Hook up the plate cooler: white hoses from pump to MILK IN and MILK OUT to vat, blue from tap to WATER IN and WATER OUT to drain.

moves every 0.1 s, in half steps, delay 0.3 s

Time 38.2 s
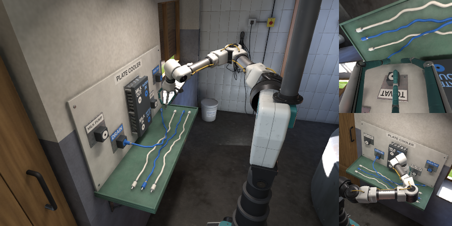C530 R481656551482593531411498455036t500476700i521512700m479512699e584579548

R482560592502516503500
R488568554502510503500
R492560526
R496540505
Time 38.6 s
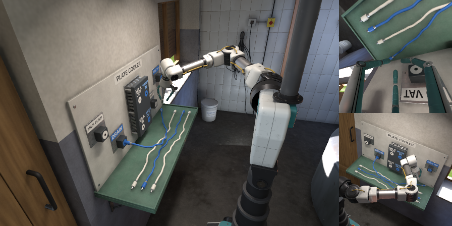C530 R477664576486593535405497469036t500476700i521512700m479512699e579582547

R499518498
hold
hold
hold
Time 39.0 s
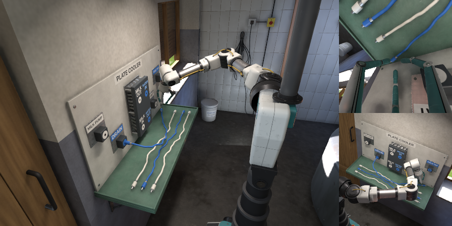C530 R476673580486592536404497471036t500476700i521512700m479512699e576585547

hold
hold
R500494497
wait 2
Rt500495499i486492500m507496500
R502496496
